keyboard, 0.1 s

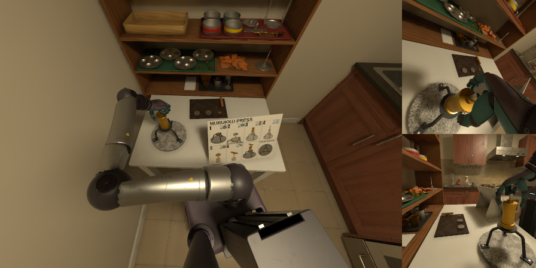R -227 596 491, -1 100 -2, 69 2 72, 69, tips 15 4 124, 24 88 126, 6 88 126, -10 40 62, -22 39 57. Base. Camera 835, 0 85 52, 100 0 0

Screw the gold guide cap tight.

> s1 q10 x1 little -1 0 1
